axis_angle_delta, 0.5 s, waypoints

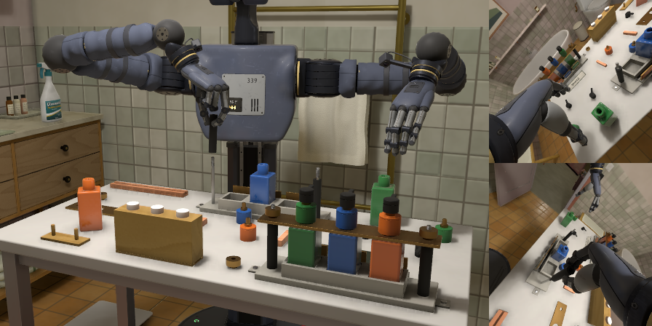R 395 -34 1068, 0 0 -100, 27 96 0, 9, tips 15 33 124, 24 59 126, 7 55 125, -10 43 56, -22 42 51. L 474 390 1042, 0 0 -100, -87 50 0, 96, tips 15 12 123, 21 -106 124, 4 -106 125, -13 -107 122, -28 -104 102. Base. Camera 1655 211 1277, -96 -13 -24, -13 99 0

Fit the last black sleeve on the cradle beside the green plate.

right position: 0.3 -0.1 -7.8; rotation: 0.54 0.84 0.03 2.4; gripper: 0.0; thumb: 0.2 1.0 -0.2; index: -0.1 -0.9 -0.4; middle: 0.0 0.0 0.0; ring: 0.0 0.0 0.0; little: 0.1 -0.1 0.1
left position: 0.0 0.0 0.0; thumb: 0.0 0.0 0.0
base: 0.0 0.0 0.0
